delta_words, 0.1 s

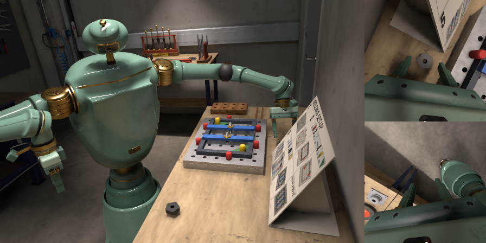R -439 502 708, 1 100 -1, -60 1 80, 50. L 382 611 1079, -3 92 -40, -100 -1 6, 68. Base. Camera 674, -4 42 91, 99 10 0

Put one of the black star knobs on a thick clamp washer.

R right 0 L left 1 down 18 near 4 cw 1 B500500500
